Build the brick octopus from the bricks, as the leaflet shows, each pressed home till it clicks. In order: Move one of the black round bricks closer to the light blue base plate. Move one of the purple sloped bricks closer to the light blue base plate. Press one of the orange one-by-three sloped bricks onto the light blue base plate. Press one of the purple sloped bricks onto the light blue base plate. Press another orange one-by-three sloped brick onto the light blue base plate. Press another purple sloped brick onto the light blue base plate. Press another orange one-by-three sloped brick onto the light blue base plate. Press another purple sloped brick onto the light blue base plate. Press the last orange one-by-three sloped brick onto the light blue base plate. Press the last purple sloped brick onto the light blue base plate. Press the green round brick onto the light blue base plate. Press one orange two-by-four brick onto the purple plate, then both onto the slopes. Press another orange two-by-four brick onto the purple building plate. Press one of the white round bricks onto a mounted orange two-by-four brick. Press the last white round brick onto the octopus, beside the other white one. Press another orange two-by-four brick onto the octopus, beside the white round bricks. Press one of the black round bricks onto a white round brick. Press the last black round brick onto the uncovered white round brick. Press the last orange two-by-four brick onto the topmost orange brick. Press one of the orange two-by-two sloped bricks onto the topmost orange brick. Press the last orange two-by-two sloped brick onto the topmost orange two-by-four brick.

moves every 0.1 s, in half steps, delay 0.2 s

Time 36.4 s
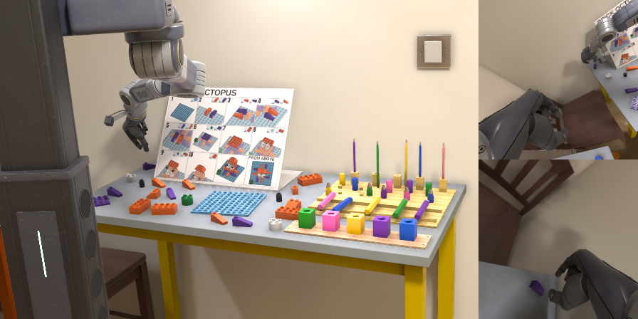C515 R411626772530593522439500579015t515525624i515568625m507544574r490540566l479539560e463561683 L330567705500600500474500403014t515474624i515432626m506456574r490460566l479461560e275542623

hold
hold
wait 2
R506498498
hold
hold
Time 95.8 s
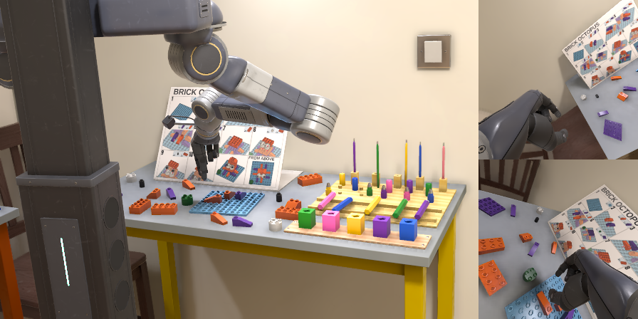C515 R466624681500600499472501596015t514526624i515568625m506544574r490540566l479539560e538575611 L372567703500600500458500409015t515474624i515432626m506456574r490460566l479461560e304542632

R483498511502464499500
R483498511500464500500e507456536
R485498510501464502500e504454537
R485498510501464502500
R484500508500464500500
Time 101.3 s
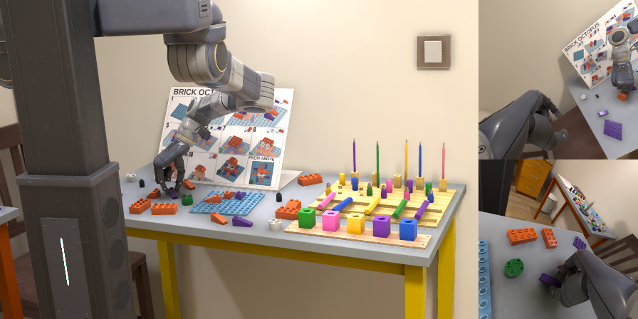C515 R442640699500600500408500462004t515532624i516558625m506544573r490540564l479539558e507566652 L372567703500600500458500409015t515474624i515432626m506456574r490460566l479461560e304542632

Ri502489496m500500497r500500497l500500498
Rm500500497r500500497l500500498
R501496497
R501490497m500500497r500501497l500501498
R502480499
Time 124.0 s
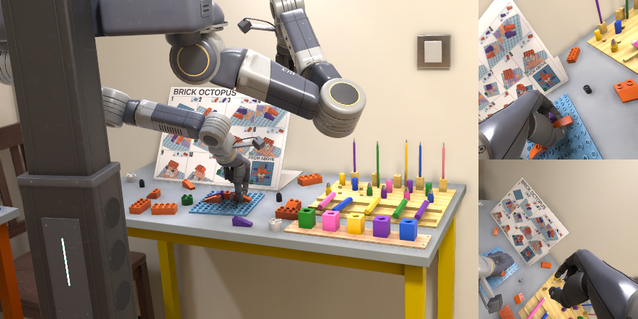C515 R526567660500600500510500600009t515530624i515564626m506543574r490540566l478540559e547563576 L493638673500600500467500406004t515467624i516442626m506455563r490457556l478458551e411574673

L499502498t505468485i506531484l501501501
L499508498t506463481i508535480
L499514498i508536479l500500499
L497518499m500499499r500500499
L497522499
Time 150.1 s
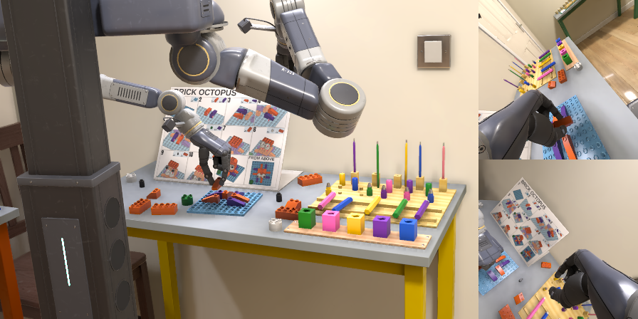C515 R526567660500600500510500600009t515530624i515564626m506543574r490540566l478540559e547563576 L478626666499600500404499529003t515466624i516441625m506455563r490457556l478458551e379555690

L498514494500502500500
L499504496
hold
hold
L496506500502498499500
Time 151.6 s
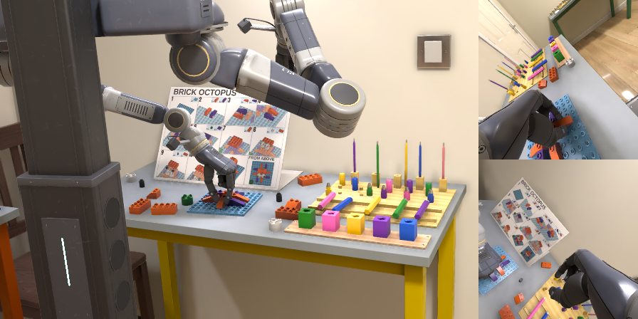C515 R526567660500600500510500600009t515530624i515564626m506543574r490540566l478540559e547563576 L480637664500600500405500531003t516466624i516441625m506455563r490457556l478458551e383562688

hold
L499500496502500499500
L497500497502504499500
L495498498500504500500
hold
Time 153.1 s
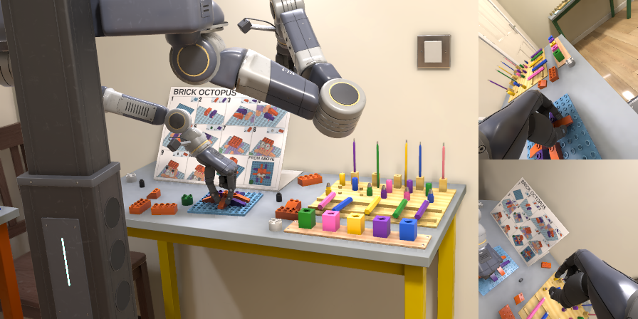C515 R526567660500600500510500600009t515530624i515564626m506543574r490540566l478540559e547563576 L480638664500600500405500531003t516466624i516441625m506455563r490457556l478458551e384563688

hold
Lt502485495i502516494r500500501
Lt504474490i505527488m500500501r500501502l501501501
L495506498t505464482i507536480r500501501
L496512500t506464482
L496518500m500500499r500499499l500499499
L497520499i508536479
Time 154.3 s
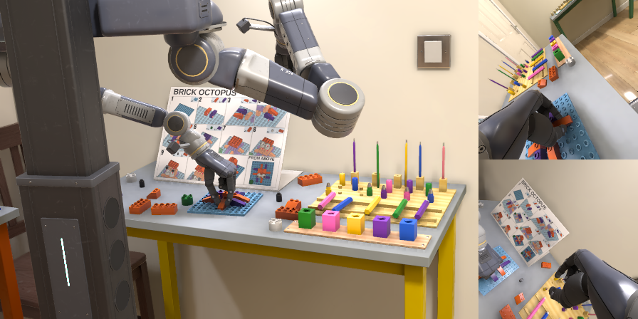C515 R525567659500600500510500600009t515530624i515564626m506543574r490540566l478540559e547563576 L480639664501600500405501530002t516465624i516442625m506455563r490457556l478458551e384563687

L495516498
L495506498t503471488i505527487
L495504498t501490497i502510497
Lt500501500i500499500
Lt500502500i499498500
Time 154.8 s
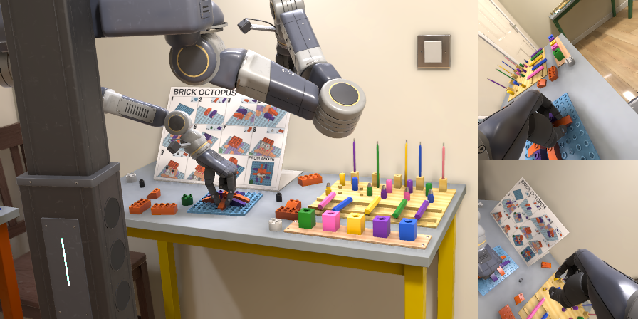C515 R526567660500600500510500600009t515530624i515564626m506543574r490540566l478540559e547563576 L480639664500600500405500531002t516466624i516442625m506455563r490457556l478458551e384563688

Lt500503500i499497500
Lt500503500i499497500
Li500497500
Li500497500
Lt501502500
L497498499i499497501
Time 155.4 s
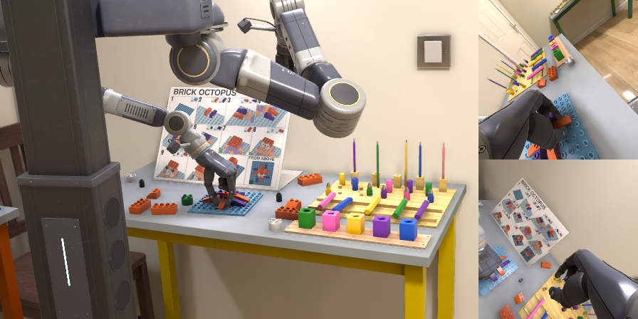C515 R526567660500600500510500600009t515530624i515564626m506543574r490540566l478540559e547563576 L480639664500600500405500531007t515469624i516439625m506455563r490457556l478458551e383563688

L497492499t500503500
L497482499t500501500
L497474499m500500503r500502503l501502502
L500482500t499500501m500501504r500501503l500501503
L500492500t499498501i500503500m500501511r500502509l501502508
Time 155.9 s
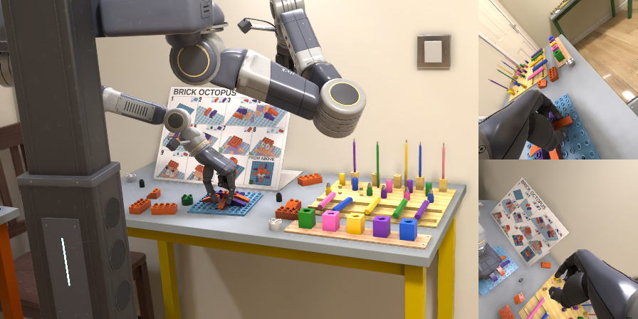C515 R526567660500600500510500600009t515530624i515564626m506543574r490540566l478540559e547563576 L480636664500600500405500531011t516472623i515436625m506456563r490457556l478458551e383562688

L499496496t499497501
L497494497t500497499i501504499
Lt501488496i502512496m500499499r499500500l500500499
Lt500497499i500503499m500499500r500500501l500500501
Lt501492498i501507498m500500499r500500499l500500499
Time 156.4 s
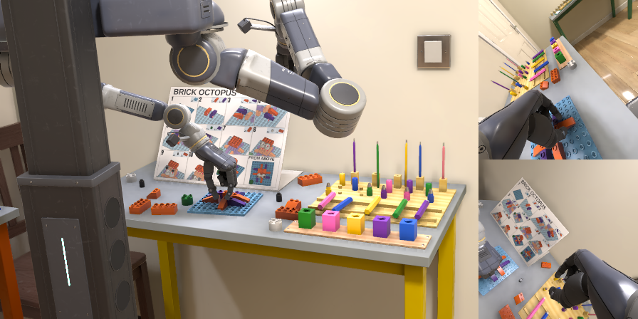C515 R526567660500600500510500600009t515530624i515564626m506543574r490540566l478540559e547563576 L480634664500600500405500531005t515468624i516440625m506457574r490459565l479461559e383561688

Lt499503502i499497502m500500502r500500501l500500501
Lt499501502
Lt499501502i499498502m500500501
Lt500497501i500502501
Lt500495500i500504500
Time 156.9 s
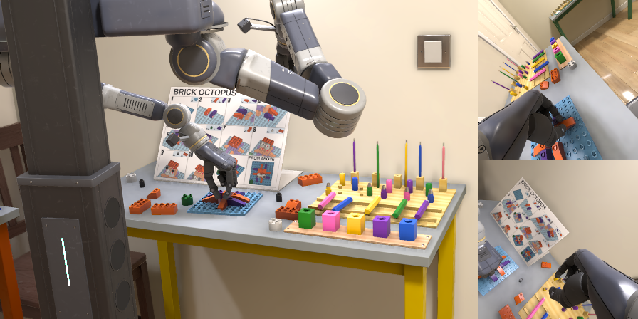C515 R526567660500600500510500600009t515530624i515564626m506543574r490540566l478540559e547563576 L480634664500600500405500531000t515464624i516443625m506456574r490460566l479461559e383561688

Lt500494500i501505500
Lt501494498i501506498
Lt502481492i503520492m500500497r500500498l500500498
L499504498t503476489i505524488r500500497l501500497
L499512498t501485495i501515494m500500497r500500497l501499497
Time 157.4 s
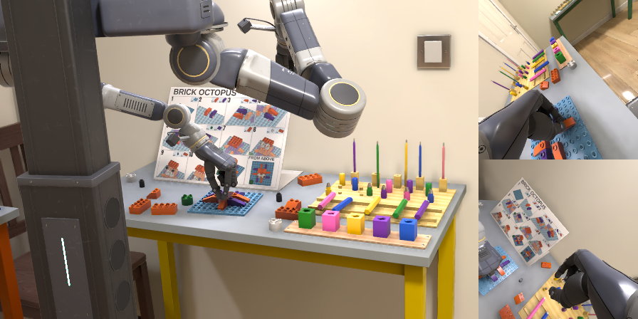C515 R526567660500600500510500600009t515530624i515564626m506543574r490540566l478540559e547563576 L480634664500600500405500531000t515459624i517448625m506456574r490460566l479461559e383561688

L497514497t501496498i499505498m500500497r500500497l501499497
L497514499t502498499i501502499m500500497r500500497e504502499
L496518500i501502499m500500497r500500497l500500498
L496522501t503485494i503516493m500500497r500499498
L496526501t504473486i506529484
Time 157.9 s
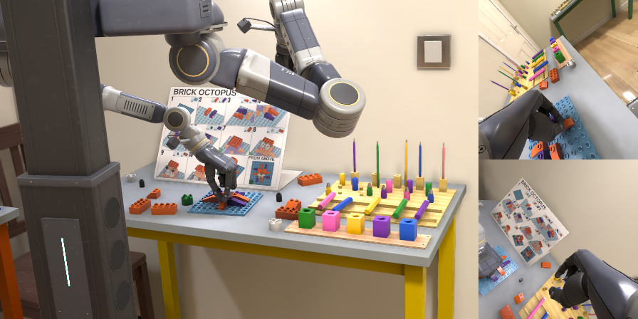C515 R526567660500600500510500600009t515530624i515564626m506543574r490540566l478540559e547563576 L480636663500600500405501531000t514458623i517447625m506456569r490460561l479460555e383562688

L497528503t504468480i504535477m500499498r500499498l500499498
Lt505473483i501530480m500499498r500499498
Lt508486491i505516488m500500497r500499497l500499498
Lt506496499i503502498m500499498l500499498
Lt503522511i498478510m500502509r500502507l501502506
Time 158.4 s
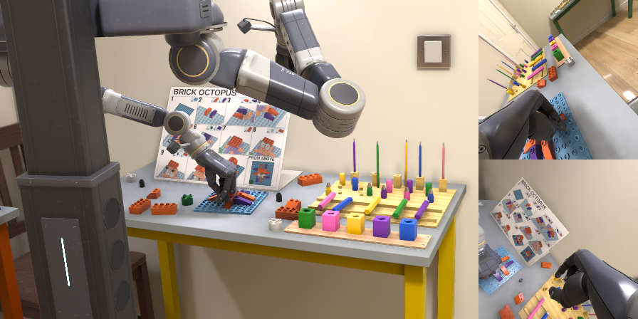C515 R526567660500600500510500600009t515530624i515564626m506543574r490540566l478540559e547563576 L480639664500600500405500531000t510442614i520466616m506454565r490458558l478459553e384563687

Lt503521511i499480509m500503510r500502509l501503508
L494506502t503520511i500483507
L493504503t502528509i500481504m500500503r500500502l500500502
L491498504t502534508i499480503m500500502r500500501l500500501
L493490503t503533506i500486502m500500502
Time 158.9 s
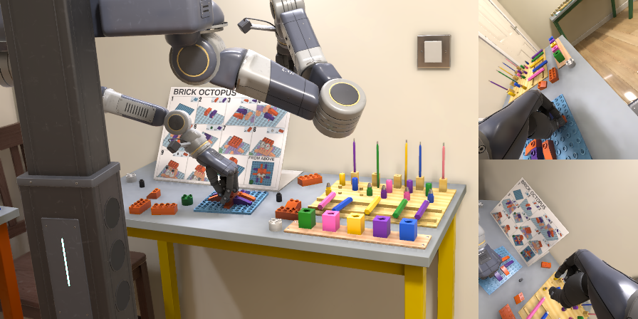C515 R526567659500600500510500600009t515530624i515564626m506543574r490540566l478540559e547563576 L481638663501600500405501531000t509445618i519455621m506456571r490460565l479461559e384563688

L496482500t506526501i500487501m500501502
L497472499t502506499i499492501
L497472499t501498499
L499476496t499494499i498499500
L499480498t500495500i498501500e502482506
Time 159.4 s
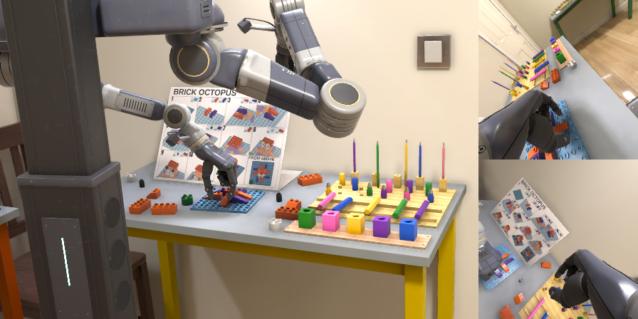C515 R526567660500600500509500600009t515530624i515564626m506543574r490540566l478540559e547563576 L480634664500600500405500531024t514483625i519431625m506457574r490460566l479461560e383561688

L498484501t500497500e501486504
L497492499t501498500
Li499501500
hold
hold
L492480501500498500500
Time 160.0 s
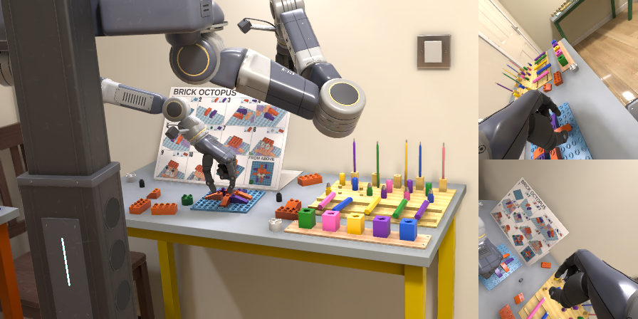C515 R526567660500600500510500600009t515530624i515564626m506543574r490540566l478540559e546563576 L480630664500600500405500531017t514476625i516431625m506457574r490460566l479461560e383558689

L481464507500494500500
L460462520502484499500
L439468532500476500500e434474506
L427478539500472500500e419478501
L422488541500470500500e414486493
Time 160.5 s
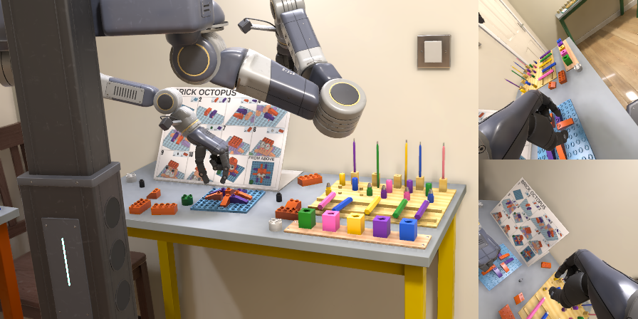C515 R526567660500600500510500600009t515530624i515564626m506543574r490540566l478540559e546563576 L474623667500600500403500522017t514475625i516431625m506457574r490460566l479461560e377554691

L422494541500468500500e415492486
L422496541500466500500e417496479
L423498540500466500500
L425498540500468500500
L425498538501468502500
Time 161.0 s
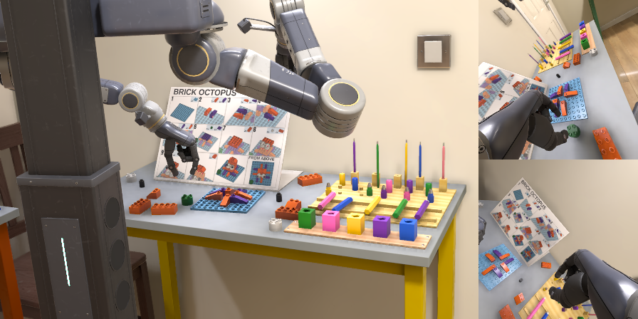C515 R526567660500600500509500600009t515530624i515564626m506543574r490540566l478540559e547563576 L455620678500600500400500495017t514475625i516431625m506457574r490460566l479461560e353551688

L427498539501466502500
L427500539500466500500e439500459
L427500539500466500500
L425498540500466500500
L425498540500466500500
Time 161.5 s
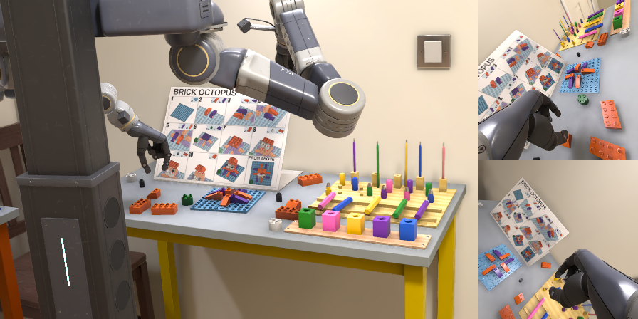C515 R526567660500600500510500600009t515530624i515564626m506543574r490540566l478540559e547563576 L432620690501600500408501460017t514475625i516431625m506457574r490460566l479461560e333552676

L423498540501468502500
L422500541501468502500e462490457
L422506543500468500500
L424512542500468500500
L434520534500474500500
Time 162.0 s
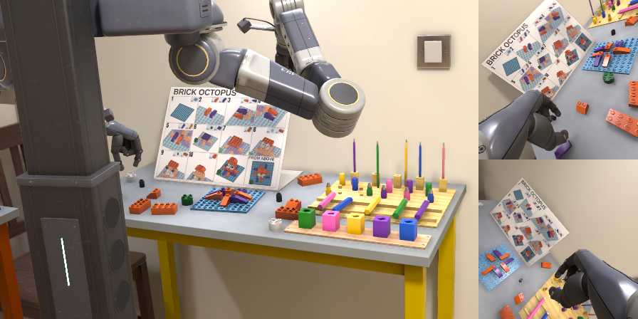C515 R526567660500600500510500600009t515530624i515564626m506543574r490540566l478540559e547563576 L411620702500600500426500433017t514475625i516431625m506457574r490460566l479461560e319552662

L450528526500480500500
L472530515501488502500
L488528507
L494516502
L497504499500500500500
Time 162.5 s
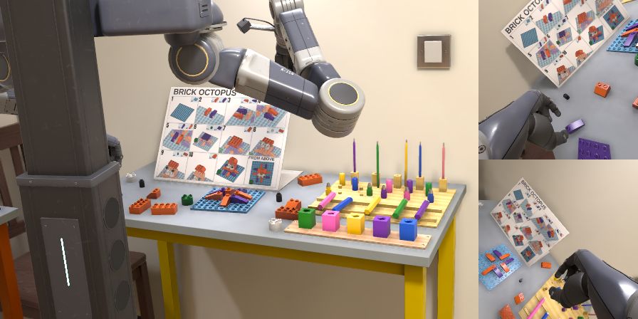C515 R526567660500600500510500600009t515530624i515564626m506543574r490540566l478540559e547563576 L398626709500600500440500420017t514475625i516431625m506457574r490460566l479461560e314556653

hold
hold
L501512497
L501526497
L499532498500498500500
L499530498e506518498
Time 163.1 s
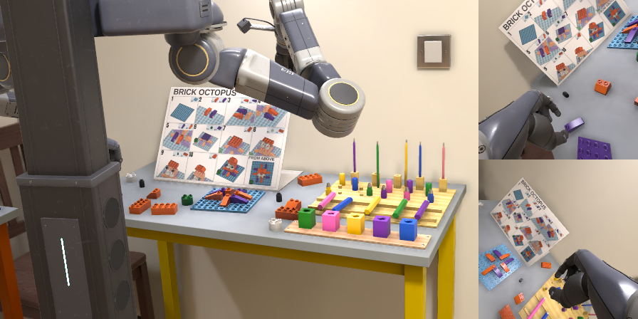C515 R526567660500600500510500600009t515530624i515564626m506543574r490540566l478540559e547563576 L397629709500600500440500420017t514475625i516431625m506457574r490460566l479461560e314558652

L499528498e504512500
L499524498e506514500
L499518498
L499512498
hold
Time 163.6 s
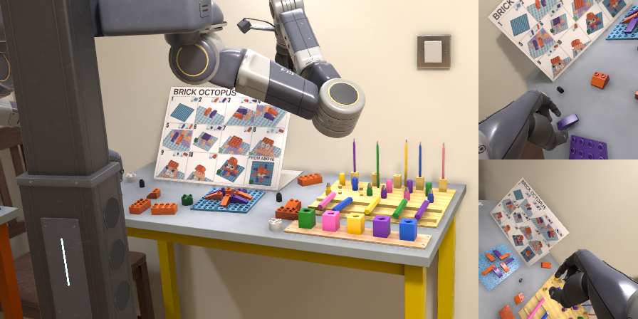C515 R526567660500600500510500600009t515530624i515564626m506543574r490540566l478540559e547563576 L397638709500600500440500420017t514475625i516431625m506457574r490460566l479461560e316563652

hold
Lt500494499i499502500
Li499503500
Lt501494500
Li500504500
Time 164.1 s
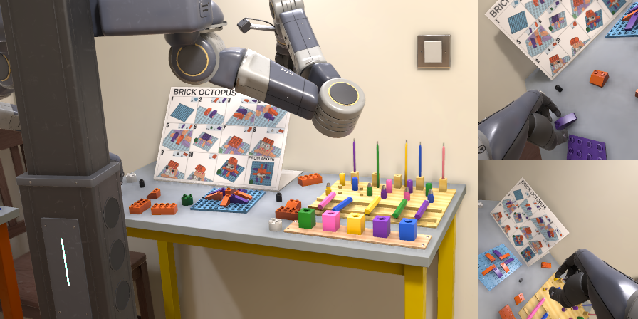C515 R526567660500600500510500600009t515530624i515564626m506543574r490540566l478540559e547563576 L397639709500600500441500420013t515473624i515432625m506457574r490460566l479461560e316564651

Lt500497500i500504500
Lt500496500i500504500
Lt500496500i501504500
Lt500496500i500504500
L499500498t500499500i500501500
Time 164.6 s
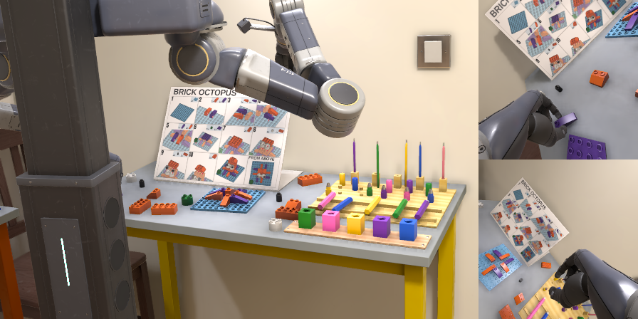C515 R526567660500600500510500600009t515530624i515564626m506543574r490540566l478540559e547563576 L397639709500600500441500420005t515466624i515437625m506457574r490460566l479461560e316564651

Lt500495498i500505498m500500499r500500499l500499499
Lt501491497i502509497m500500497r500500497l500500498
Lt501489496i502511496l501500497
Lm500500497r500500497l501500497
Li501510497m500500497r500500497
Lt501489497m500500497r500500497l501500497
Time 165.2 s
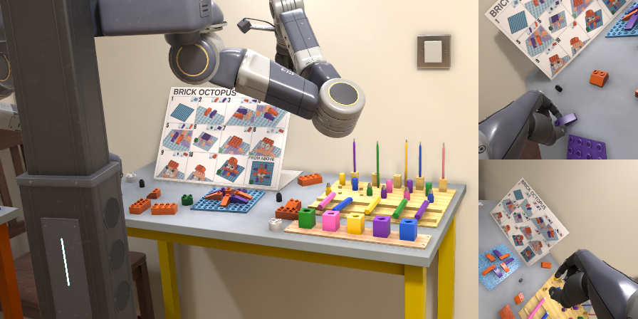C515 R526567660500600500510500600009t515530624i515564626m506543574r490540566l478540559e547563576 L397639709500600500441500420002t515465624i516439625m506457572r490460564l479461558e316564651

Lm500500497r500500497
hold
L499498498m500500497r499499497l500499498
L499492498
L499484498m500500497
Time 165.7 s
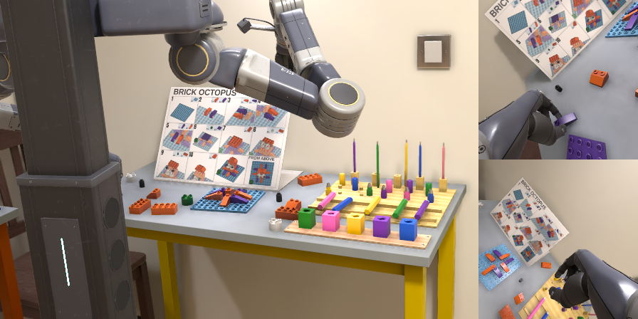C515 R526567660500600500510500600009t515530624i515564626m506543574r490540566l478540559e547563576 L397639709500600500441500420002t515464624i515439625m506457568r491460560l480461554e316564651

L500478500m500500497r500499499l500499499
L500472500
L499466498
L501464497500502500500m500498499r500499499l500499499
L507460495500504500500
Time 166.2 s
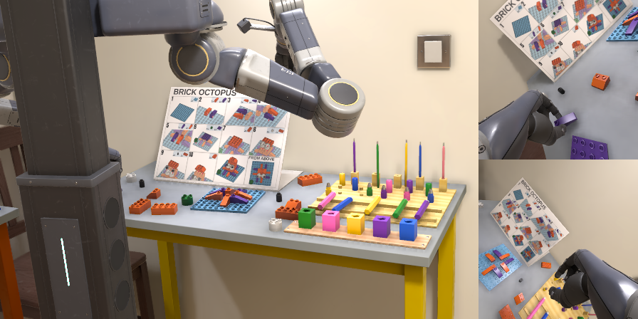C515 R526567660500600500510500600009t515530624i515564626m506543574r490540566l478540559e547563576 L397635709500600500441500420002t515464624i515439625m507456564r490459557l479459552e316561652

L519456488500508500500
L541460478500518500500e508468531
L559470471500528500500e520470546
L569482467500532500500e527484547
L570490464500532500500e534490549
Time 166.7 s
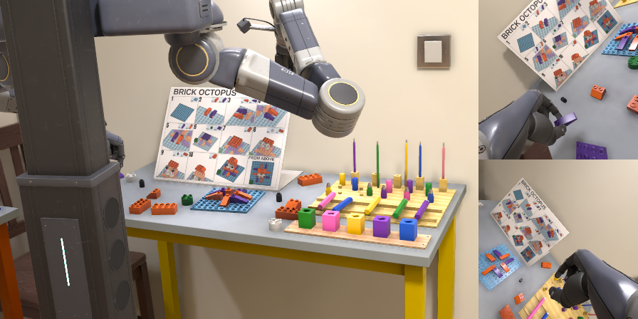C515 R526567660500600500510500600009t515530624i515564626m506543574r490540566l478540559e547563576 L402624707500600500434500424003t515464624i515438625m507455562r490458556l478458551e315554656

L570494464499532498500e538490549
L568498465499532498500e542492548
L566500466500534500500e547492548
L564500467500534500500e550492547
L565498468501532497500e552490544
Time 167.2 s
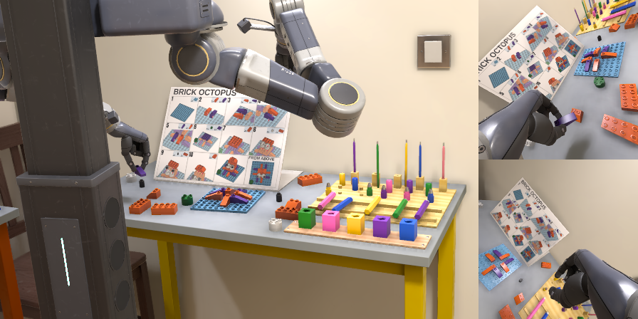C515 R526567660500600500510500600009t515530624i515564626m506543574r490540566l478540559e547563576 L420621699500600500416500445003t515464624i515438625m507455562r490458556l478458551e325551669

L563498469501532497500
L562498467500534500500
L562498467500534500500
L564498467500534500500
L566498466499532498500
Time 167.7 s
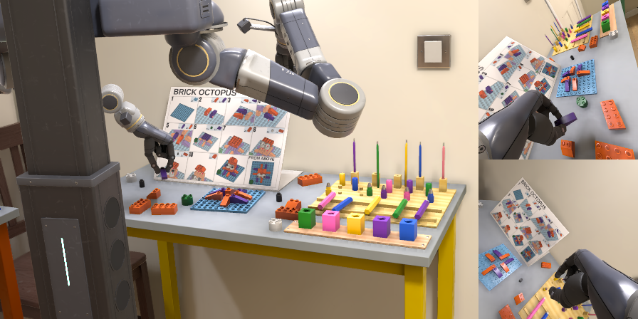C515 R526567660500600500510500600009t515530624i515564626m506543574r490540566l478540559e547563576 L440622689500600500402500478003t515464624i515438625m507455562r490458556l478458551e340548682

L566500466499532498500e570504525
L568502465500532500500e573506521
L568506465500532500500e577516515
L568512465500532500500e574526508
L558522471502526499500e565530501
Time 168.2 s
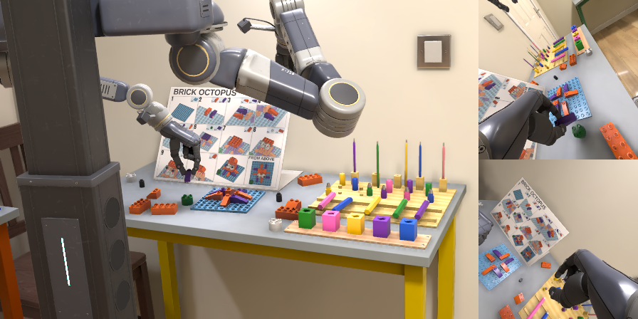C515 R526567660500600500510500600009t515530624i515564626m506543574r490540566l478540559e547563576 L457622681500600500400500507003t515464624i515438625m507455562r490458556l478458551e359548690

L543528477501520497500e550530496
L522530485499512498500e530526495
L508526493
L501514497
hold
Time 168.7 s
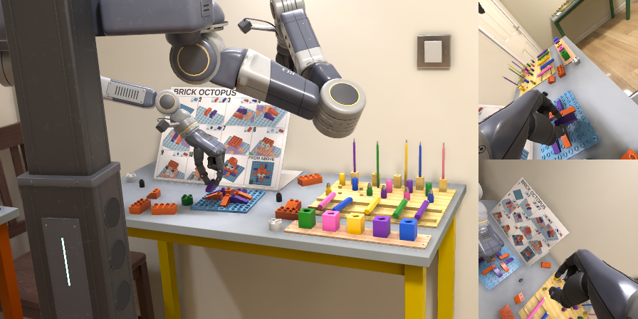C515 R526567660500600500510500600009t515530624i515564626m506543574r490540566l478540559e546563576 L473627674500600500405500531003t515464624i515438625m507455562r490458556l478458551e375555690

L497500499
L497500499500502500500
hold
hold
hold
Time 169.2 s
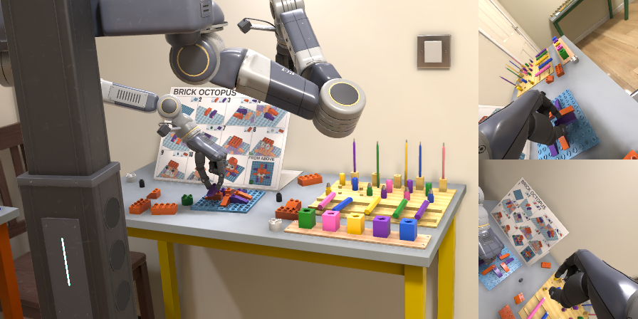C515 R526567660500600500510500600009t515530624i515564626m506543574r490540566l478540559e547563576 L474630674500600500406500533003t515464624i515438625m507455562r490458556l478458551e376557690

hold
L497498499
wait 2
L496504500
L496512500
L498514501
L498512501
L497514499
L497516497
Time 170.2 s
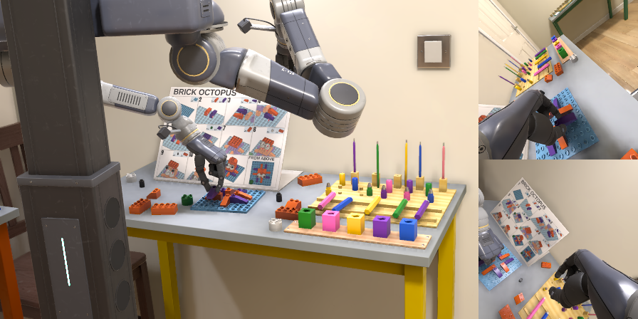C515 R526567660500600500510500600009t515530624i515564626m506543574r490540566l478540559e547563576 L474632674500600500406500533003t515464624i515438625m507455562r490458556l478458551e376558689

L502514499
L505510502
L503506501
hold
L499500498502496499500
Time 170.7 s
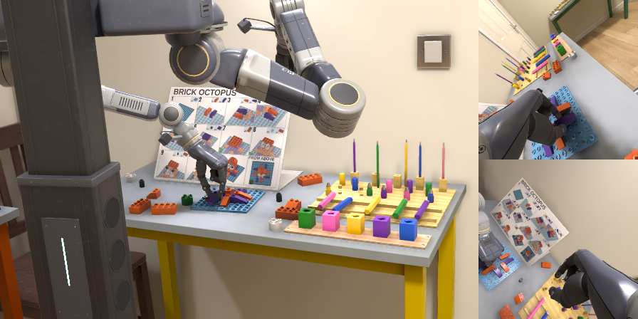C515 R526567660500600500510500600009t515530624i515564626m506543574r490540566l478540559e547563576 L474636674500600500406500533003t515464624i515438625m507455562r490458556l478458551e377561688

L499500498
L499500496500500500500
L499500496500504500500
L497500497500506500500
L493500498
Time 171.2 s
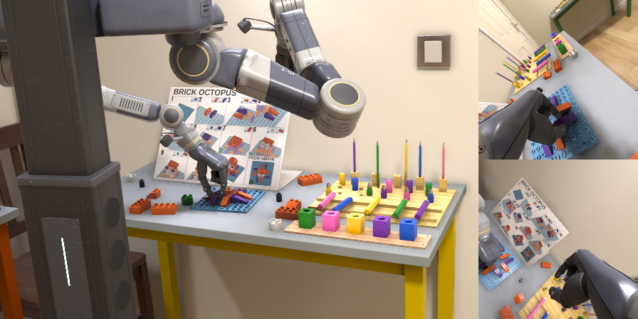C515 R526567660500600500510500600009t515530624i515564626m506543574r490540566l478540559e547563576 L475637674500600500405500531003t515464624i515438625m507455562r490458556l478458551e377561688

L494500500500498500500
L497500503500494500500
L499500503
L501500502
L502500499500504500500e509498501
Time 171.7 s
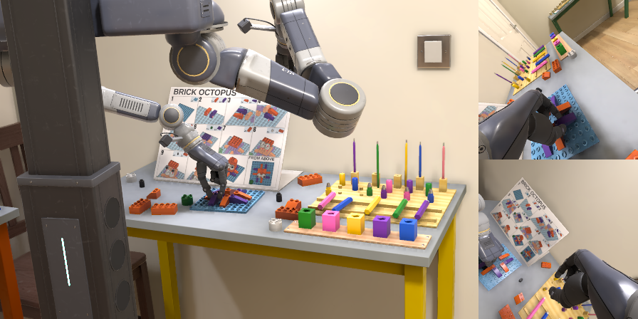C515 R526567660500600500510500600009t515530624i515564626m506543574r490540566l478540559e547563576 L474637674500600500405500533003t515464624i515438625m507455562r490458556l478458551e377562688

L501500497500506500500
L499502496
L496502495499498498500
hold
hold
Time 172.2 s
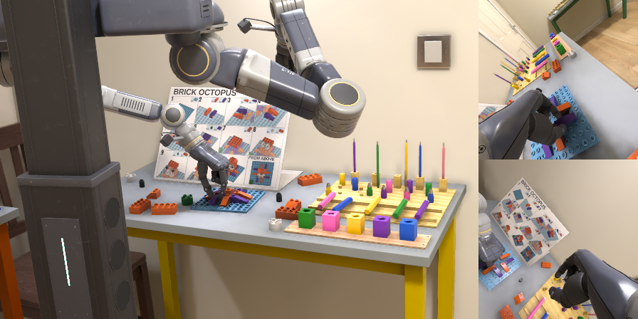C515 R526567660500600500510500600009t515530624i515564626m506543574r490540566l478540559e547563576 L475637675500600500406500534003t515464624i515439625m507455562r490458556l478458551e378561688

hold
Lt503481493i503519493m500501502r499499501l500500501
L497502497t505469485i506531485
L497508497t505465481i507535481m500500501r500499500
L497514497t505465481m500500499
L497518497i507535481l500500499
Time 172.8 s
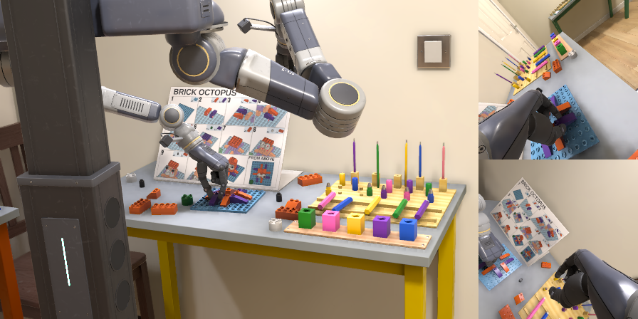C515 R526567660500600500510500600009t515530624i515564626m506543574r490540566l478540559e547563576 L475637675500600500406501533001t515463624i516439625m507456564r490457557l478458552e377562688

L497520497m500500499
L497524497501500502500
L497526497
L497526497
hold
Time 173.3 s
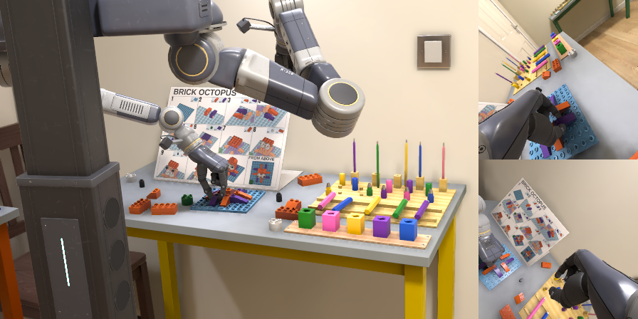C515 R525567659500600500510500600009t515530624i515564626m506543574r490540566l478540559e546563576 L475638674501600500405501532001t515463623i516440624m507455563r490457556l478458551e377563688

hold
L495514498
L495506498t504472488i505526488
L497506497t501490497i502510497
Lt500501500i500499500
L495506498t500502500i500498500
Li500498500
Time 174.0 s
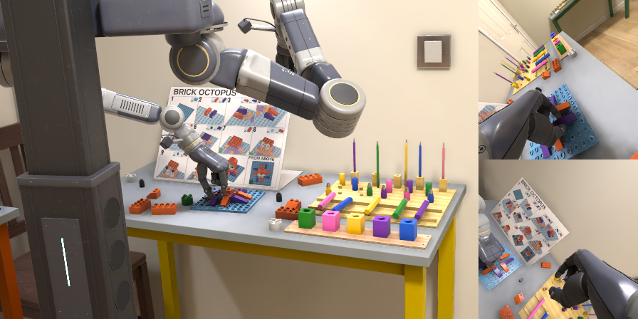C515 R526567660500600500510500600009t515530624i515564626m506543574r490540566l478540559e547563576 L475638674500600500405500533002t515464624i516440624m507455563r490457556l478458551e377563688

Li500499500
L497504497
L495498498i500499500
L495492498e501490504
L496484500e500484506
L497476499
